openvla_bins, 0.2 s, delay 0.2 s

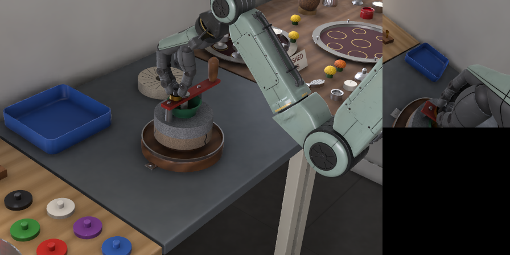R -33 -92 1367, -4 84 55, -75 -38 53, 8, tips 19 40 149, 31 66 150, 8 68 150, -13 49 76. Base. Camera 854, 4 -84 -55

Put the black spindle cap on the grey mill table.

127 126 126 128 128 128 0 128 128 128 128 128 128 128 128 128 128 128 127 128 128 128
